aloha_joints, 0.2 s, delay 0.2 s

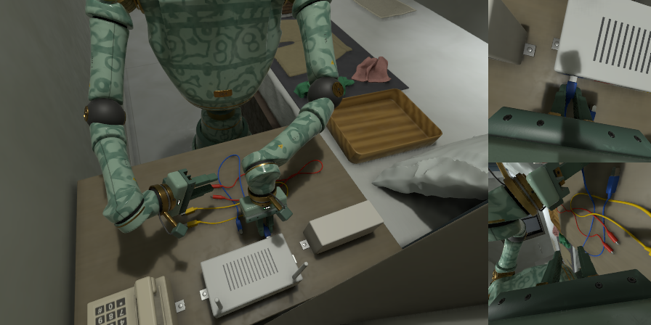R joints 46 18 -32 65 141 -124 42, 459 -75 140, -43 80 -42, 20 -37 -91, 31. L joints 57 9 -68 69 59 -94 94, 570 57 40, 35 6 -94, 17 -98 0, 15. Torso joints 354. Base. Camera 799 -56 702, -57 12 -82, 17 98 2
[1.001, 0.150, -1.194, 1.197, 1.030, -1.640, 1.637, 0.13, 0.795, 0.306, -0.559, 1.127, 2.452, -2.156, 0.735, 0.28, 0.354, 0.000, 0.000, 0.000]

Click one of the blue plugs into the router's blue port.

[1.022, 0.129, -1.188, 1.123, 1.023, -1.595, 1.581, 0.00, 0.801, 0.301, -0.560, 1.110, 2.453, -2.160, 0.730, 0.28, 0.354, 0.000, 0.000, 0.000]
